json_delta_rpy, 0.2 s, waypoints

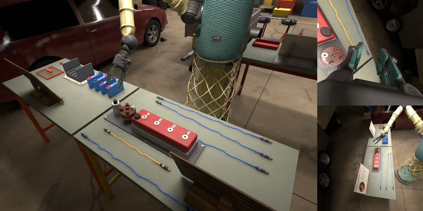R 828 -423 319, 69 -13 -71, 43 -72 54, 44. Camera 1478 140 815, -71 -33 -63, -40 92 -4

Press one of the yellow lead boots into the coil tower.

{"arm": {"position": {"x": 13.4, "y": -12.2, "z": -49.8}, "rotation": {"roll": -2.9, "pitch": 5.7, "yaw": 5.9}}}
